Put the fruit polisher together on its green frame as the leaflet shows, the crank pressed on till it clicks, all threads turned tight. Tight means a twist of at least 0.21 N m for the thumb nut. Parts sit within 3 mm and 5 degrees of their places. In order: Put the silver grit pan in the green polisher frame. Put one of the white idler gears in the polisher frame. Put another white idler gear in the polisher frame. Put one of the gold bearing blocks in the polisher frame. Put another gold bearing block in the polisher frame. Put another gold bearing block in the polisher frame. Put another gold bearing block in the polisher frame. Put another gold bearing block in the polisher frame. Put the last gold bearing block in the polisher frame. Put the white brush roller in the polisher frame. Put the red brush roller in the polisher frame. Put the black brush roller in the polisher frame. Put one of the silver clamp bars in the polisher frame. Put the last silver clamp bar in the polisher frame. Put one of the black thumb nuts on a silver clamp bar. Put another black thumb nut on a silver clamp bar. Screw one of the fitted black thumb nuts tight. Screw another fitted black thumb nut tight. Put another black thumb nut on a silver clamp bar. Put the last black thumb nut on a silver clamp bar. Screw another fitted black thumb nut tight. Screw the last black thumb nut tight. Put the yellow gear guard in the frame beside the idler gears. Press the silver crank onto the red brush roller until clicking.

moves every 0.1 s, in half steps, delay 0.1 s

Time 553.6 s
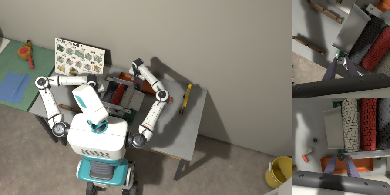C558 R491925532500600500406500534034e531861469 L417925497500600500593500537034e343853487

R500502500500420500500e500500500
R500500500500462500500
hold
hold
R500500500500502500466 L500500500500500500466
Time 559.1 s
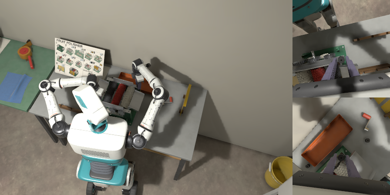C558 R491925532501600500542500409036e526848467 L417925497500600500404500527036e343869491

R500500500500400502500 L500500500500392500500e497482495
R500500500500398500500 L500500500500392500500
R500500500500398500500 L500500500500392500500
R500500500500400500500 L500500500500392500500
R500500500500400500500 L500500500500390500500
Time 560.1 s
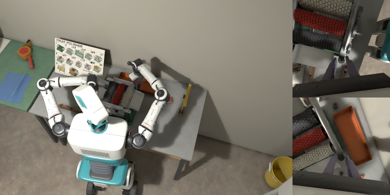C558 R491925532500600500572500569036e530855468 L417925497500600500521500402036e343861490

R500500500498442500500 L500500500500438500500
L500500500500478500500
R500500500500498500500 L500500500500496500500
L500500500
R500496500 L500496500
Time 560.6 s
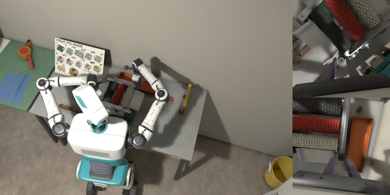C558 R491925532501600500534500594036e530857468 L417925497500600500564500423036e343859489

R500472500 L500470500500502500500
R502448498500498500500 L501446504500504500500
R512454488500492500500 L504452515502516500500
R527478474500484500500 L508474528504528501500
R545506461500476502500 L510486536504534499500
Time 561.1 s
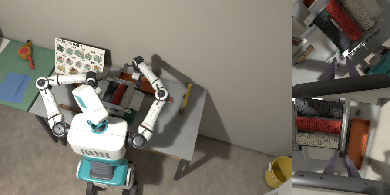C558 R492917531501600500532500595036e530854467 L417916498500600500560500420036e343856488

R557526451500470502503e566506456 L512492540504536499503
R562538443498466500500 L512496540504538501500
R564544442498464500504 L512496540504538501504
R565552440498464500500 L512496540506538501500
R564556442498464500500 L510498538506538501505
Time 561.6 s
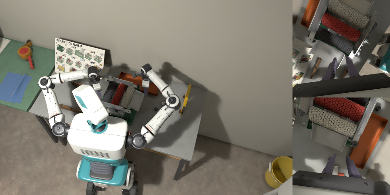C558 R507923518500600500504500600040e548856454 L420914509501600503529503404036e347857490

R560560443498466500500 L510498538506538501500
R555564448500470500500 L512498540504538501500
R545564459500476500500 L511498542504536503500
R533560471498482500500 L510500540506536503500
R519552481498488500500 L510500540506538501500
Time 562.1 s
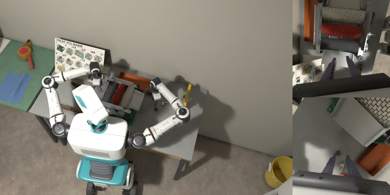C558 R524942503500600500472500596040e563867438 L424913521502600507490507401041e353859493

R510540491 L510500540506538501500
R503522496e500500500 L512500540506538503500
L512498538506538503500
L512498538506538503500
R500500500 L510500540508538503500
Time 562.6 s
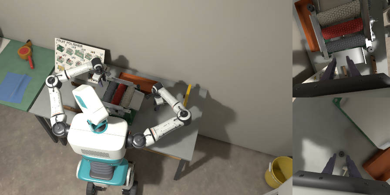C558 R525949501500600500469500595040e563869437 L426913531503599511458511410041e357860494

L512500540506538503500
L510500540505536505500
L510500540507536505500
L512502540507538505500
L512504538505538505500
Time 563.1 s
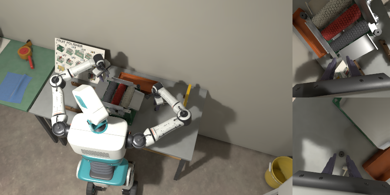C558 R525949501500600500469500595040e563869437 L429913543503599515427513433041e364861496

L512506538505536505500
L510508540507536505500
L510512540507538505500
L512516540507538505500
L512518540507536507500
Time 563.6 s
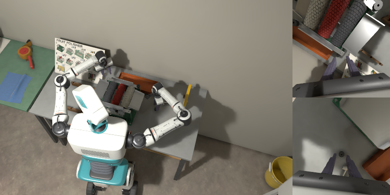C558 R525949501500600500469500595040e563869437 L432915553504598518409511461041e369862497

L510522540507536507500
L510528540507538507500
L510536540507538507500
L512546538507536507500
L512564536507534507500
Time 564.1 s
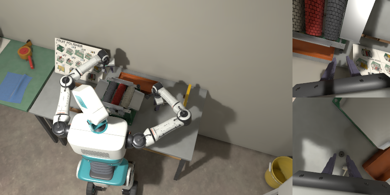C558 R525949501500600500469500595040e563869437 L435922564505597522400506495041e377866498

L509580534507532507500
L506582525505524505500
L503576517504514503500
L503562509
L502548502
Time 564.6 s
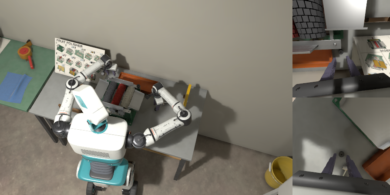C558 R525949501500600500469500595040e563869437 L437942572505597525402500520041e383877499

L502526502
L500508500500502500500
hold
hold
hold
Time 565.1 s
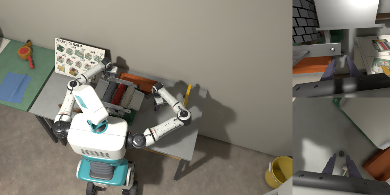C558 R525949501500600500469500595040e563869437 L437949572506597525402500522041e384880499

hold
hold
R500502500
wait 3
L500524500500502500500
L498546502502504500500
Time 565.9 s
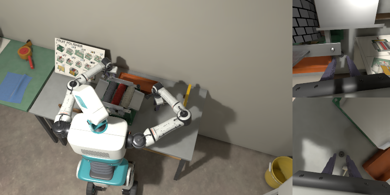C558 R525949501500600500469500595040e563869437 L437949572506597525402500522041e384880499

L498548500
L500534500500502500460
L500520500
L502510500
hold
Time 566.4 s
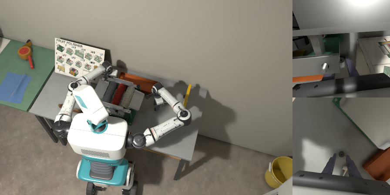C558 R525949501500600500469500595040e563869437 L437958572506597525403500524027e384885498

hold
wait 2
L500472500
L500440498500498500500
L499414496500496500500
L497408491500494500500
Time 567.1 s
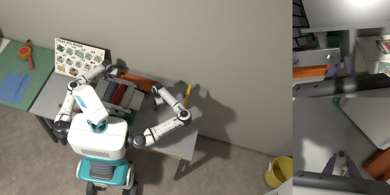C558 R525949501500600500469500595040e563869437 L437950572506596526403500523027e383879499

L496404485498490500500
L496406475498486500500
L494418463498478500500
L493432454498472500500
L492452450498470502500
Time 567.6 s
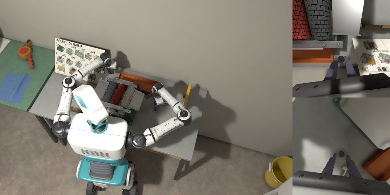C558 R526949501500600500469500595040e563869437 L436927566503597526401500511027e379869498

L492468450500468502500
L493482454500472500500
L494490461500476500500
L495500471498480500500e492488497
L497508479498486500500
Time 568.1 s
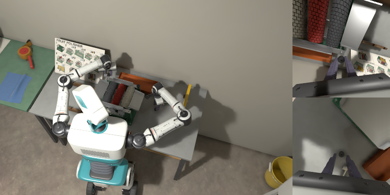C558 R525949501500600500469500595040e563869437 L434919554496596526401500484027e373863497

L500508488
hold
L500500500500500500500
hold
L500500500
L500506502
L498512502
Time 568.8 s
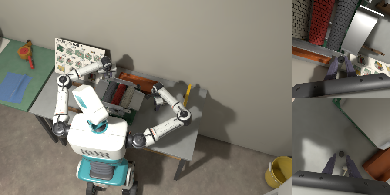C558 R525949501500600500469500595040e563869437 L434920551495597525402500478027e372862497

L498514502
L500510500
L500508500
L500508500
L500508500
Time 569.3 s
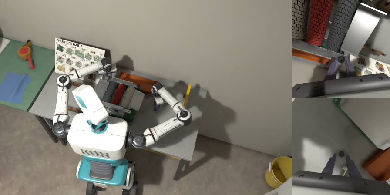C558 R525949501500600500469500595040e563869437 L434923551495597525402500478027e372863497

L500506500
L500504500
hold
hold
L500504500502516500500
L502502500500530500500
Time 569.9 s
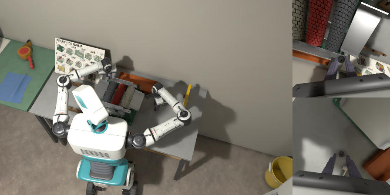C558 R526949501500600500469500595040e563869437 L434924551495597525402500480027e372864497

L502502500500536500500
L502502500500538500500
L502502500500538500500
L502502500500536500500
L502502500500536500500
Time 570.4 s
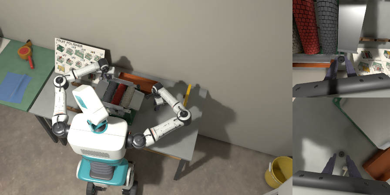C558 R525949501500600500469500595040e563869437 L434924551504596526401500514027e366865497

L502502500500536500500
L502502500500536500500
L500502500500534500500
L500502500500522500500
hold
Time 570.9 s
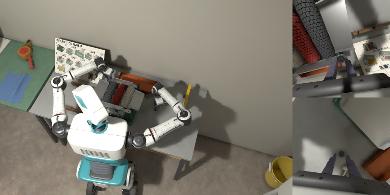C558 R525949501500600500469500595040e563869437 L434924551512596524411500546027e362867497

hold
L500502500500500500510
L500502500500500500509
hold
hold
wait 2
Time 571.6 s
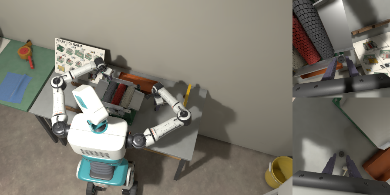C558 R525949501500600500469500595040e563869437 L434924551512596523411500546036e362867497

R500500502500498500500 L500494500
R500506502500490500500 L500472500
R500516500500484500500 L496448499500498500500
R500528500500486500500 L476450486496496501500
R498538500500490500500 L451466468494494501500
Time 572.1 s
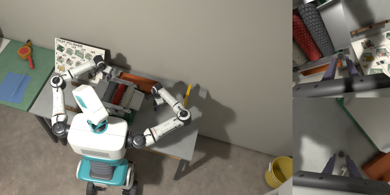C558 R525952501500600500461500592040e563869438 L433917550512596523411500545036e362864496

R498536500500494500500 L426480455491490503500
R500528500500498500460 L413486447489488502500
R500516500 L408490442489488502500
R500508500 L405492440489488502500
L404494442487488504500
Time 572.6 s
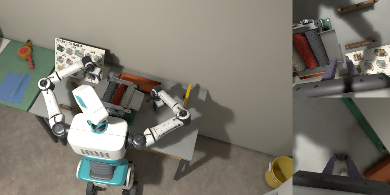C558 R525959501500600500458500591026e563873439 L409912535508598516406502535036e340862488

L404496442487488504500e428498456
L407498440487488504500
L405496440487486504500
L404496442489486506500
L408496444489488506500
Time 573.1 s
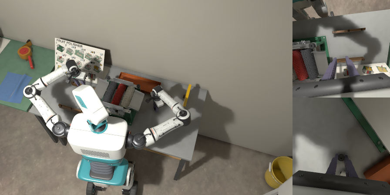C558 R525959501500600500458500591025e563872439 L386911521504600508403502525036e324863478

L419498448489490504500
L430498456491490505500
L445498467493492505500
L460498475493496503500
L478498486496498501500
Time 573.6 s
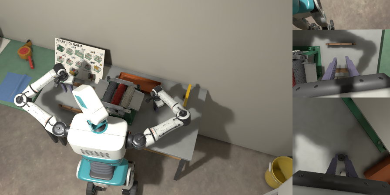C558 R525959501500600500458500591025e563872439 L366910508500600501401500516036e311867463

hold
L500500500
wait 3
L500502500
hold
hold
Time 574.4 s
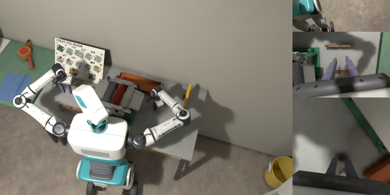C558 R525959501500600500458500591025e563872439 L365910508500600500401500516036e310868463

hold
R498470500500498500500
R494436499500496500500
R484414497500488500500
R472410495500478500500e494464501
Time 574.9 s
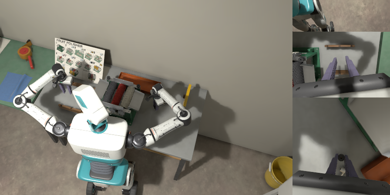C558 R524950501500600500456500590025e563870438 L365910508500600500401500516036e310868463

R463420494498472500500
R457436491498466500500
R453452488498464500500
R453462488500464500500
R452468486500464500500
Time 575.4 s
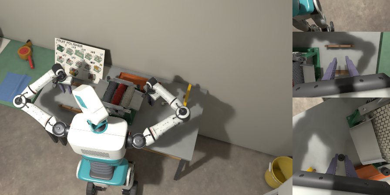C558 R512931498501600500429500570025e560862441 L365910508500600500401500516036e310867463

R454472484500464500500
R452480484500464502500
R452482484500464502500e485486516
R453484480498464500500e485484516
R453484478498464500500e483484517
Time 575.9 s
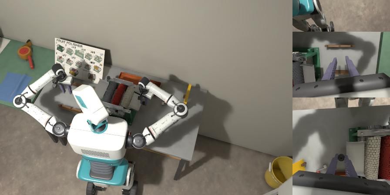C558 R500925494500600500411500545025e557859444 L365910508500600500401500516036e310868463

R453486478500464500500
R453486476500464500500
R452488474500464502500
R452488474500464502500
R454490472498466500500
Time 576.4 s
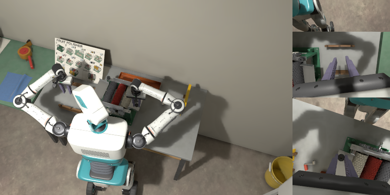C558 R487921487500600500401500512025e552855449 L365910508500600500401500516036e310868463

R456492472498466500500
R460494475500470502500
R465498478500474502500
R473504481500480500500e484490512 L500500500
R478508484500486500500
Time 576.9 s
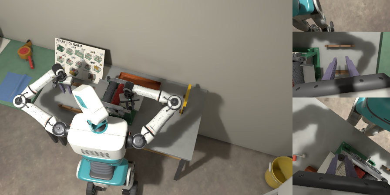C558 R476920480500600500402500482025e546853454 L365910508500600500401500516036e310868463

R487504492500492502500
hold
R502500500
R500500500500500500500
R500502500
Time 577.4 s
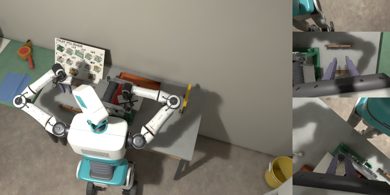C558 R474921479499600500402499478025e546853455 L365910508500600500401500516036e310868463

R500508500500500498500
R500514500
R500514500
R500510500
R500508500
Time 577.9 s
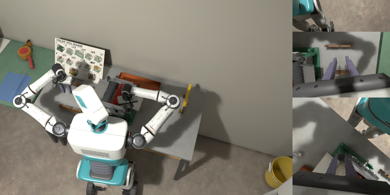C558 R474923479500600500402500478025e545854456 L365910508500600500401500516036e310868463

R500508500
R500508500
R500506500
hold
hold
L529502519
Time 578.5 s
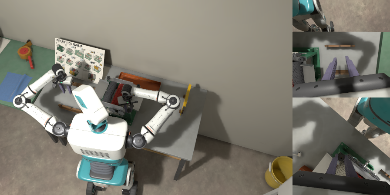C558 R474924479500600500402500478025e545854456 L365910508500600500401500516036e310868463

R500504500500508500500 L559502538
R500504500500546500500 L579504550e556476564
R500504500500586500500 L589504553e566474566
R500504500500604500500 L592502556
R500504500500608500500e495478493 L594504558
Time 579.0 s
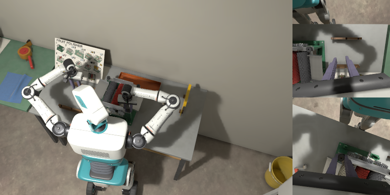C558 R474924479500600500402500521025e545853455 L383911519500600500401500516036e322863476

R500504500500610500500 L594504558
R500504500500610500500 L594504558
R500504500500608500500e493478493 L594506558
R500504500502608500500 L594506558
R500504500502610498500 L592506560
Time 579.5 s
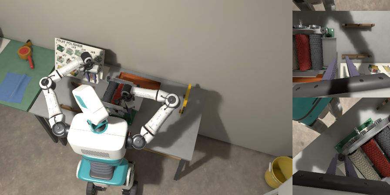C558 R474924479500600500476500597025e544846453 L411912536500600499401500515036e353860493

R500504500500610500500e489474492 L590508557
R500504500500610500500 L581510550
R500504500502608500500 L568512544
R500504500502608500500e487474490 L551514535
R500504500502610498500 L537516524
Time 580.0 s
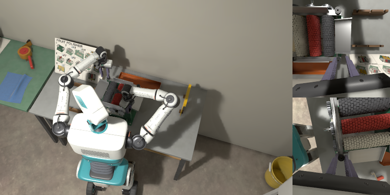C558 R474924479500600500563500578025e542841451 L430914548500600499401500516036e376861497

R500504500502610498500 L518512515
R500504500502608498500e482470487
R500504500502608498500
R500504500502610498500
R500504500500610498500e476462486
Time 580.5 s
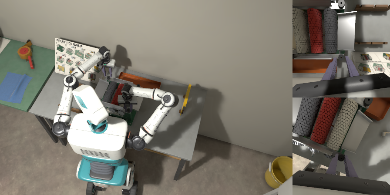C558 R474925479500600500599500487025e538833448 L434916550500600500401500516036e383862497

R500504500500610498500
R500504500500610498500
R500504500500608498500
R500504500500608498500e479480492
R500504500500602498500
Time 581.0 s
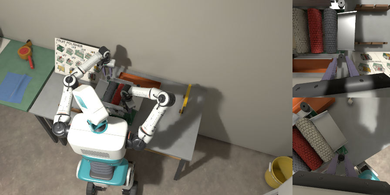C558 R474925479500600500540500409025e532824444 L434916550500600500401500516036e383862497

R500502500500564498500
hold
R500502500500504500500
hold
hold
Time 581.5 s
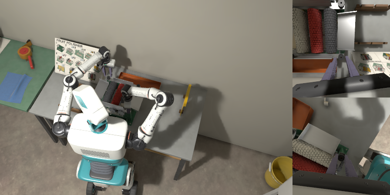C558 R474925479500600500503500400025e529822442 L434916550500600500401500516036e383862497

R500502500500500500510
R500502500500500500509
hold
hold
R500502500500492500500 L500504500
R500500500500456500500 L500520498
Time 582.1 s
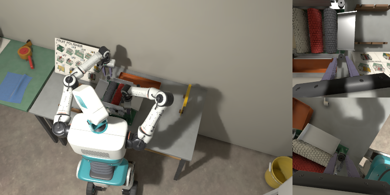C558 R474925479500600500503500400034e529822442 L434916550500600500401500516036e383862497

R500500500500418500500 L500538498
R500500502500400500500 L500542500
R500500500498396500500 L500534500500492500500
R500500500498396500500 L500518500500456500500
R500502500500398500500 L500504500500416500500
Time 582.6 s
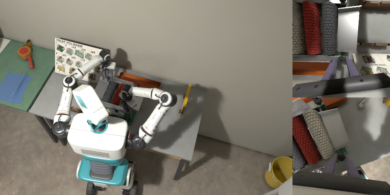C558 R474925479501600499575499434034e535829446 L434925550500600500400500509036e381866498

R500502500500398500500e516526511 L500500500500398500500
R500500500500396500500 L500500500502396500500
R500500500500396500500 L500500500502396500500
R500500500498398500500e514526512 L500500500500394498500
R500500500498398500500 L500500500500394498500
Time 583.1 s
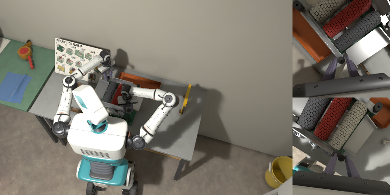C558 R474925479501600500597499525034e540837450 L434925550499600501435500424036e381866498

R500500500500396500500e511524508 L498500500500394500500
R500502500500396500500 L500498500500396500500e502492498
R500500500498396500500 L502498498500396500500
R500500500498398500500 L500500500500396498500
R500500500498398502500e509522506 L500502500500394500500
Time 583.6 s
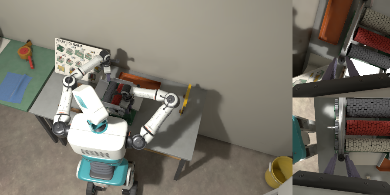C558 R474925479501600500533500594034e543844452 L434925550500600500529500404036e381864498

R500500500498396500500 L500500500500394500500
R500500500500396500500 L500500500500396500500
R500502500500396500500e505520507 L498500502502396500500
R500502500498398500500 L500500500502394500500
R500500500498398500500 L500500500500394500500
